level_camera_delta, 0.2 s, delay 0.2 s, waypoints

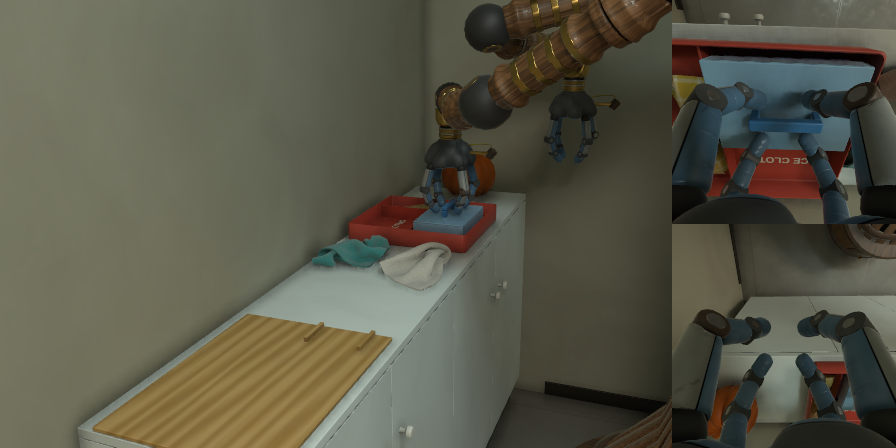R 640 445 2036, 0 100 0, -94 0 -33, 51, tips 0 -35 179, 35 0 179, 0 35 179, -35 0 179. L 284 538 1902, 0 100 0, 36 0 -93, 62, tips 0 41 179, 41 0 178, 0 -41 179, -41 0 179. Base. Camera 1391, -1 29 96, 100 4 0

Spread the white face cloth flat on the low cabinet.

R493496497500500500501t500500500i500500500m500501500r500500500 L499492501500500500501t500501499i500500500m500500500r500500500 B500501500
